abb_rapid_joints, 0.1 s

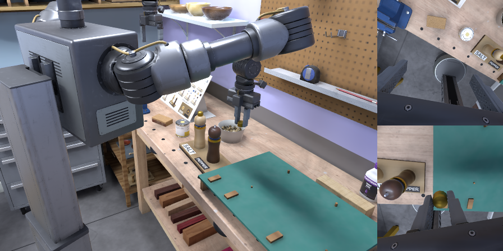R joints 109 36 -117 109 -71 9 -16, 502 -269 258, 0 -1 -100, -3 -100 1, 25. L joints 136 26 -130 88 -75 41 143, 555 289 468, 0 0 -100, 0 -100 0, 110. Torso joints 919. Base. Camera -319 -783 725, 65 61 -45, 69 -72 1
T_ROB_R: MoveAbsJ [108.7,35.6,-116.6,109.4,-70.8,9.1,-16.3], vmax, fine, tool0;
T_ROB_R: g_MoveTo 24.9;
T_ROB_L: MoveAbsJ [135.6,25.6,-130.2,88.4,-75.0,40.5,143.5], vmax, fine, tool0;
T_ROB_L: g_MoveTo 110.0;
Set_torso [918.5];
Set_base [0.0,0.0,0.0];

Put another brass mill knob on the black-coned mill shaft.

T_ROB_R: MoveAbsJ [110.4,31.0,-114.5,109.0,-71.3,12.0,-22.3], vmax, fine, tool0;
T_ROB_R: g_MoveTo 0.0;
T_ROB_L: MoveAbsJ [135.6,25.7,-130.1,88.5,-75.0,40.5,143.6], vmax, fine, tool0;
